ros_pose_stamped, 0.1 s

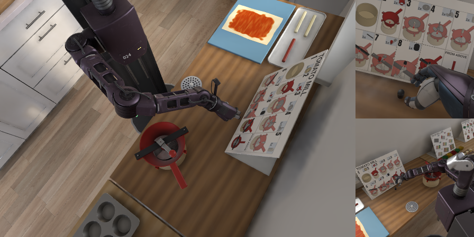R 547 210 53, -10 46 -88, 98 21 0, 32, tips 13 18 104, 20 62 106, 5 63 105, -8 34 55, -18 33 50. Base. Camera 782 -94 883, -39 10 -92, 56 82 -14
pose: {position: {x: 0.5475, y: 0.2096, z: 0.0529}, orientation: {x: -0.610, y: -0.755, z: -0.150, w: 0.189}}
gripper: {position: 0.0322}
thumb: {thumb_x: 0.0128, thumb_y: 0.0178, thumb_z: 0.1045}
index: {index_x: 0.0198, index_y: 0.0623, index_z: 0.1055}
middle: {middle_x: 0.0048, middle_y: 0.0629, middle_z: 0.1052}
ring: {ring_x: -0.0084, ring_y: 0.0339, ring_z: 0.0552}
little: {little_x: -0.0179, little_y: 0.0327, little_z: 0.0499}
base: {forward: 0.0000, left: 0.0000, turn_left: 0.000}

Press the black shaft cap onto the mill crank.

pose: {position: {x: 0.5460, y: 0.2251, z: 0.0334}, orientation: {x: -0.610, y: -0.755, z: -0.150, w: 0.188}}
gripper: {position: 0.0313}
thumb: {thumb_x: 0.0128, thumb_y: 0.0168, thumb_z: 0.1045}
index: {index_x: 0.0198, index_y: 0.0613, index_z: 0.1055}
middle: {middle_x: 0.0049, middle_y: 0.0626, middle_z: 0.1045}
ring: {ring_x: -0.0084, ring_y: 0.0339, ring_z: 0.0562}
little: {little_x: -0.0176, little_y: 0.0329, little_z: 0.0499}
base: {forward: -0.0001, left: 0.0000, turn_left: 0.000}
